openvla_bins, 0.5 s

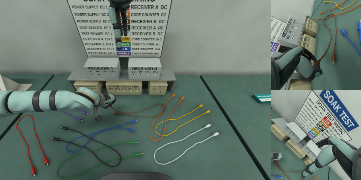R -41 -149 301, 0 68 73, 0 -73 68, 81, tips 13 -10 103, 18 89 104, 3 90 105. L -140 83 572, -18 52 83, -71 52 -48, 1, tips 15 -28 90, 16 -47 92, 6 -38 52. Base. Head 0 39. Camera 552, 0 -68 -73

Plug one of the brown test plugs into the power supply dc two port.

128 128 128 128 128 128 255 128 128 128 128 128 128 128 128 128 109 137 119 121 178 177 0 128 128 128 128 128 128 128 128 128 128 128 128 128 128
